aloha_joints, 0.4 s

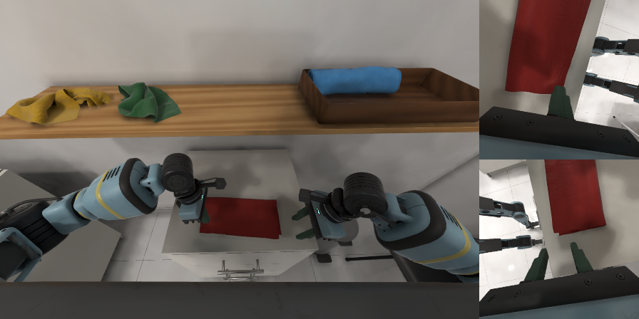R joints 50 51 -41 132 -111 86 -30, 351 -175 833, 0 38 -92, 100 1 0, 44. L joints 77 36 -69 116 73 -92 -17, 380 108 817, -15 -18 -97, -99 0 16, 0. Torso joints 418. Base. Head 0 49. Camera 186 0 1323, 66 0 -75, 0 -100 0
[1.344, 0.633, -1.203, 2.024, 1.269, -1.612, -0.288, 0.00, 0.876, 0.891, -0.711, 2.300, -1.943, 1.509, -0.526, 0.40, 0.418, 0.000, 0.000, 0.000, 0.002, 0.851]

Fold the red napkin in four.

[1.347, 0.590, -1.207, 2.015, 1.234, -1.621, -0.183, 0.14, 0.846, 0.932, -0.671, 2.287, -1.894, 1.456, -0.573, 0.40, 0.418, 0.000, 0.000, 0.000, 0.002, 0.849]
